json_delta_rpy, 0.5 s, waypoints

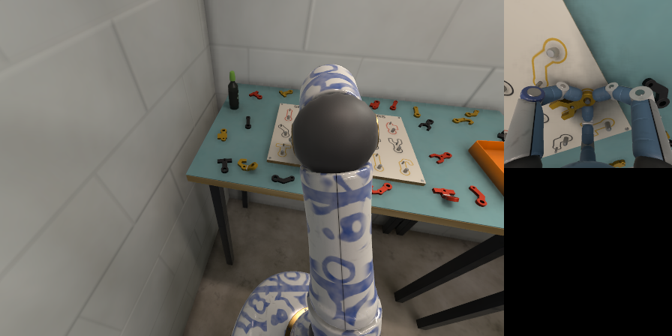R 530 -22 995, 0 0 -100, -30 95 0, 18, tips 0 -18 131, 14 8 131, -15 8 132. Base. Camera 19 151 1509, 67 0 -74, -1 -100 0

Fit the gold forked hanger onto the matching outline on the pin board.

{"arm": {"position": {"x": -0.8, "y": 1.1, "z": 16.7}, "grip": 0.19, "thumb": {"thumb_x": 0.0, "thumb_y": -4.5, "thumb_z": 0.2}, "index": {"index_x": 4.5, "index_y": 2.9, "index_z": 0.3}, "middle": {"middle_x": -4.3, "middle_y": 3.2, "middle_z": 0.5}}}
